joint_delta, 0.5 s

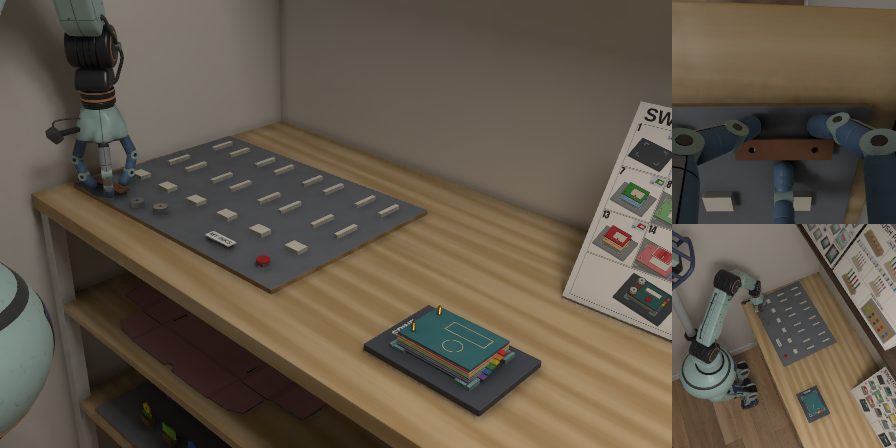R joints -38 38 108 -10 29 -15, 352 304 24, 0 1 -100, 47 88 1, 45, tips 0 -31 146, 27 15 147, -27 15 146. Torso joints 272. Base. Camera -264 -878 580, 64 62 -44, 70 -71 2

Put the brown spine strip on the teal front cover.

R500504499499498501480t500509499i490495499m509495499
